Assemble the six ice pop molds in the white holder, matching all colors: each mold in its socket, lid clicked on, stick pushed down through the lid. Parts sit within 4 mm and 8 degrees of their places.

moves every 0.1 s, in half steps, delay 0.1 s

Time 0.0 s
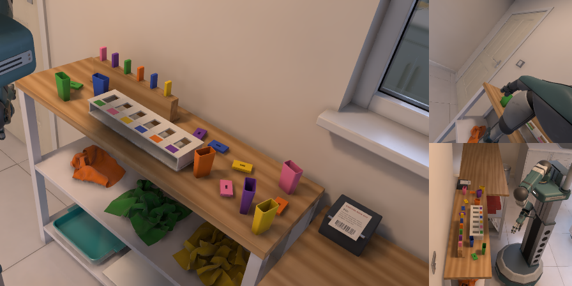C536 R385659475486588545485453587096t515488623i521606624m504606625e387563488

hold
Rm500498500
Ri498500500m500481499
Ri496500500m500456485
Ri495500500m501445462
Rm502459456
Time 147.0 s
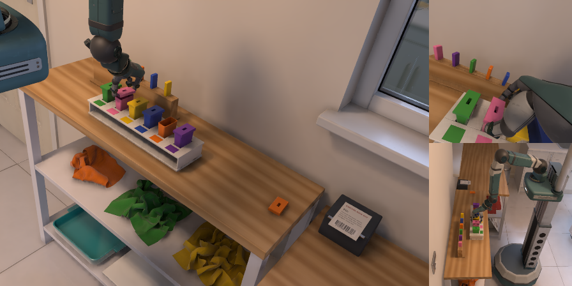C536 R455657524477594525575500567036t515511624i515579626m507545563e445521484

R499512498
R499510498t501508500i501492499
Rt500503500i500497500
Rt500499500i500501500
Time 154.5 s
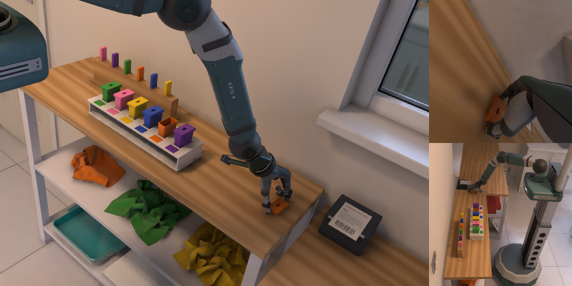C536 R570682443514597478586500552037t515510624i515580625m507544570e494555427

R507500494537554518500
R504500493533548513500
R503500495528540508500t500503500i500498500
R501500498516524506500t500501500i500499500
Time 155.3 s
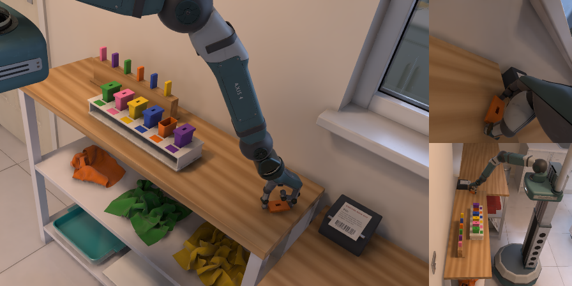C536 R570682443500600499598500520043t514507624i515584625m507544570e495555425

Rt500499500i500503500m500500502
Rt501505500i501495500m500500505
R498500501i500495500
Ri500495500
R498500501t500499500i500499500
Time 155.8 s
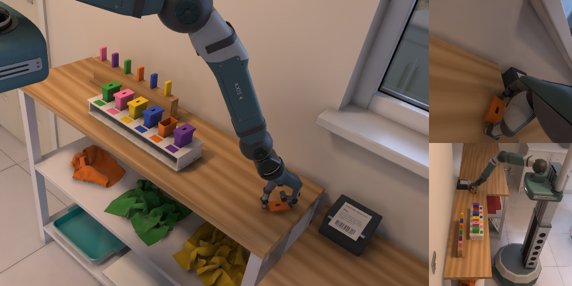C536 R569682443500600499598500520038t515510624i515581625m507544574e495555425

Rt500503500i501496500m500500499
Rt500508500i501492500m500500497
Rt500511499i501490499
R498496501m500500497
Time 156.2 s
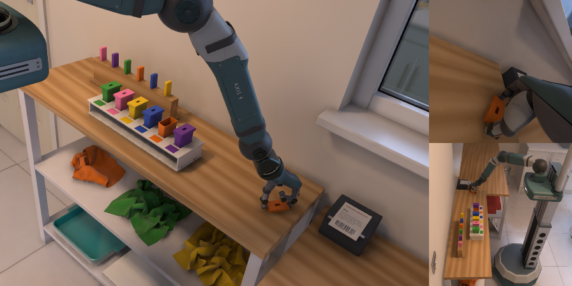C536 R569682443500600499598500520036t515510625i515580626m507544573e495555425

R491474505t501512499i501489499m500500497
R481450512500498500500m500500497
R457436530500494500500m500500497
R434436545500490500500t500511499m500500497
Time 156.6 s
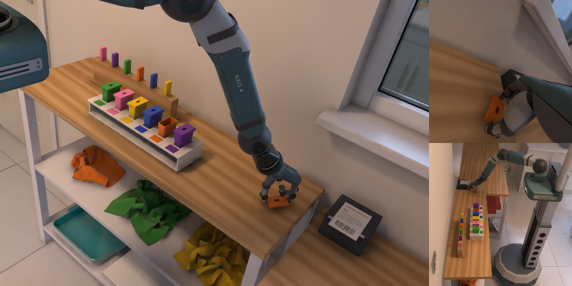C536 R567675445500600499598500522036t515511624i516580626m507544569e495544427

R421444555500488500500
R413452559501486502500m500500497
R410460561501484502500
R408464563501484502500m500500497
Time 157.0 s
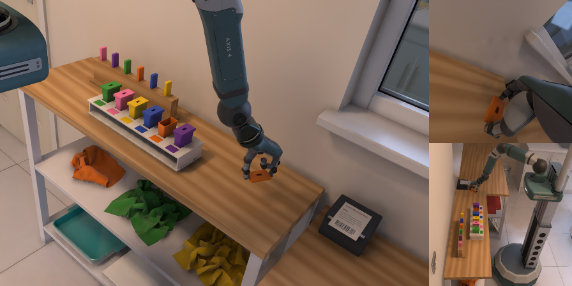C536 R550664456501600499595500531036t515511624i516580626m507544565e491528435

R407468566501482502500
R407470566501482502500
R407472566501480502500
R407474566501480502500
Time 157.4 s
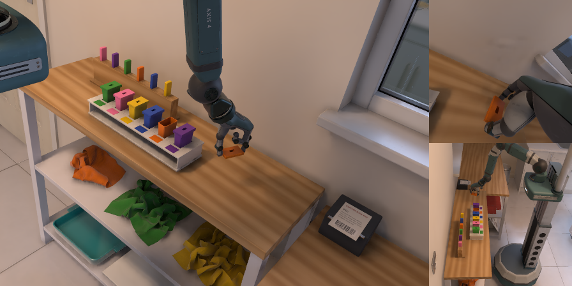C536 R531657468500600500591500543035t515511624i516580626m507544563e485518445

R405476566501478502500
R406478568501478502500
R404484569501476502500
R404488569501476502500
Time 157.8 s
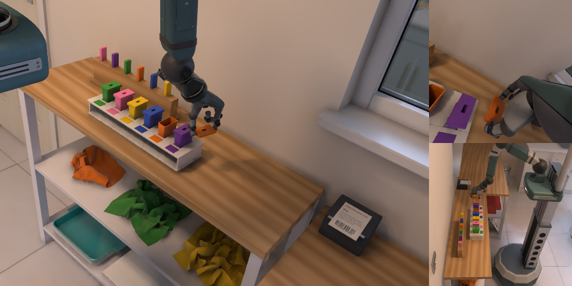C536 R509651483500600500581500558035t515511624i516580626m507544563e476512455

R408500563500476500500
R417512558500478500500
R439528541501484502500
R464534525501492502500
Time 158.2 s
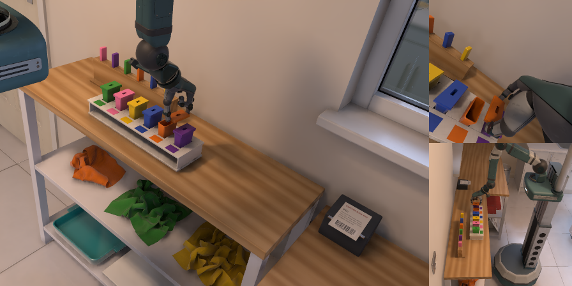C536 R494653493500600500572500569035t515511624i516580626m507544563e469513465

R484524511
R495508506502498499500
hold
hold
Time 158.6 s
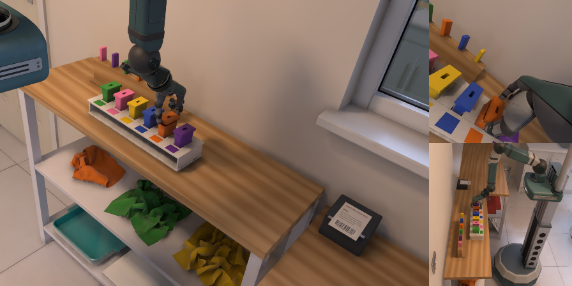C536 R491657495500600500570500571035t515511624i516580626m507544563e468516467

R498506501
R500512500t501511499m500501499
R500512500
R499512498t501508500i500491499m500501500
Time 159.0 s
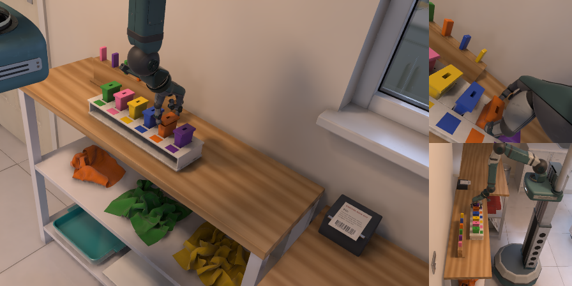C536 R491658495500600500570500571036t515511624i516580626m507545563e468518467

Rt500503500i500497500m500500501
R500500500t500499500i500501500m500499501
R500500500t500497500i501503500
Rt500495500i501504500
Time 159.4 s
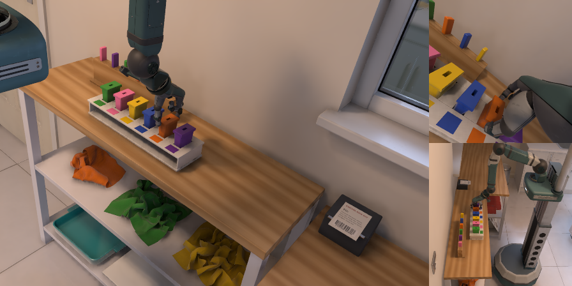C536 R490659495500600500570500571038t515510624i515581626m507544563e469519467

hold
Rt500499500i500503500m500500502
R500496500i499502500m500500506
R500484500
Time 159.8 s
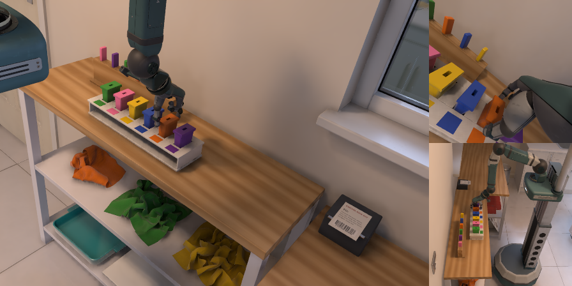C536 R490659495500600500570500571043t515507624i516586626m507544566e469518467

R496472495m500500506
R475476472m500500505
R455490455m500500504
R464504463
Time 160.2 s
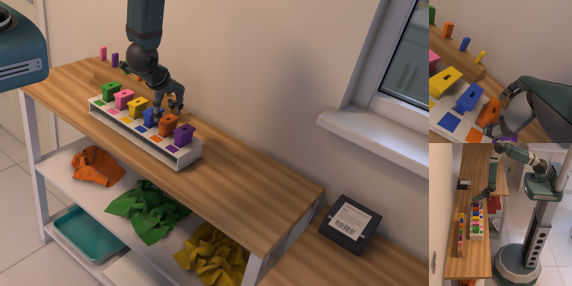C536 R487655492500600500570500571043t515507624i515586626m507544572e468514466

R485512486
R499520498m500500501
R501522502
R498524499
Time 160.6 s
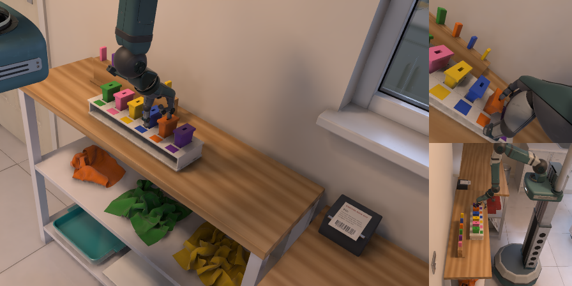C536 R484657489501600501570499571042t515507624i515586625m507544574e468517467

R498530499
R500528500
hold
Ri502500501
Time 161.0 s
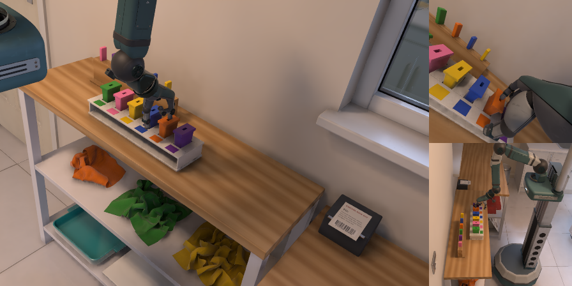C536 R484657489503600503570495571043t515507624i514586625m507544574e469518467

hold
R498522501
R499498502
R498470509t500506500i502493501
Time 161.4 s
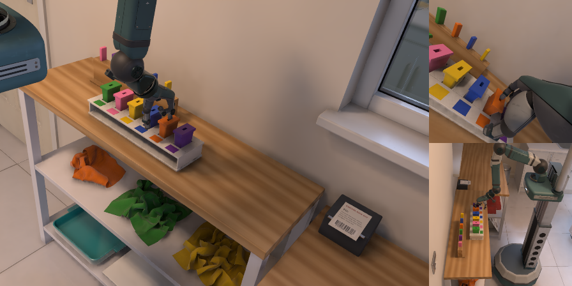C536 R484657488502600503570496571043t515507624i515587625m507544574e468517467

R503452543496496507500t500512500i500488500
R502444577499492504500
R503458599501490504500t500510500
R504476610502492506500t500502500i500495500
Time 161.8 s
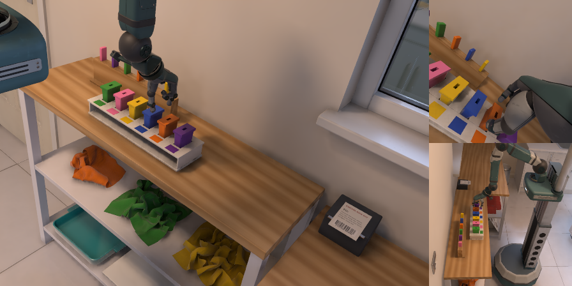C536 R485647505498600502566500575024t515520624i515575625m507544574e462508468

R507488613504494505500t500502500
R504492611504494505500t500499500i500498500
R503494606503494503500t500505499i500495499m500500499
R504498595503494503500t500501500i500498500m499500500
